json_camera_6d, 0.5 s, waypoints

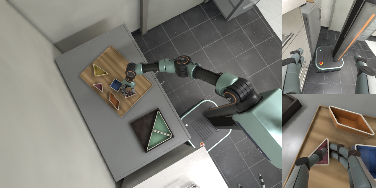R -100 -5 1381, -18 61 77, -92 -38 9, 6, tips 0 -12 145, 12 11 147, -12 12 146. L 708 567 1267, -34 -68 65, 87 -48 -5, 126, tips 0 75 145, 12 -74 147, -12 -74 147. Base. Camera 1393, 0 -17 -99
{"right": {"position": [-0.100, -0.005, 1.381], "rotation": [-0.353, 0.694, -0.628, -0.919, -0.384, 0.091], "gripper": 0.006, "thumb": [0.000, -0.012, 0.145], "index": [0.012, 0.011, 0.147], "middle": [-0.012, 0.012, 0.146]}, "left": {"position": [0.708, 0.567, 1.267], "rotation": [-0.354, -0.552, -0.755, 0.873, -0.485, -0.054], "gripper": 0.126, "thumb": [0.000, 0.075, 0.145], "index": [0.012, -0.074, 0.147], "middle": [-0.012, -0.074, 0.147]}, "base": [0.000, 0.000, 0.000]}

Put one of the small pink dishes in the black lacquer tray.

{"right": {"position": [-0.100, -0.006, 1.377], "rotation": [-0.353, 0.694, -0.628, -0.919, -0.384, 0.092], "gripper": 0.000, "thumb": [0.000, -0.008, 0.144], "index": [0.012, 0.005, 0.145], "middle": [-0.012, 0.004, 0.145]}, "left": {"position": [0.708, 0.568, 1.267], "rotation": [-0.351, -0.553, -0.756, 0.873, -0.485, -0.050], "gripper": 0.126, "thumb": [0.000, 0.075, 0.145], "index": [0.012, -0.074, 0.147], "middle": [-0.012, -0.074, 0.147]}, "base": [0.000, 0.000, 0.000]}
